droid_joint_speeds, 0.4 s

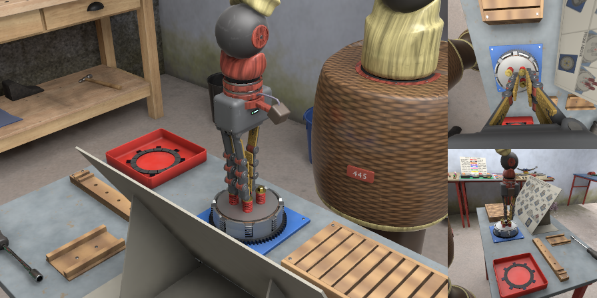R joints 13 9 38 103 -1 30 88, 492 -108 105, 0 -1 -100, 98 -18 0, 16. Torso joints 271. Camera 1154 331 620, -71 -51 -49, -57 82 -3

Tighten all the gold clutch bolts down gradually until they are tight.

[-0.02, 0.00, 0.00, -0.01, 0.04, 0.01, -2.25, 0.88, 0.000]
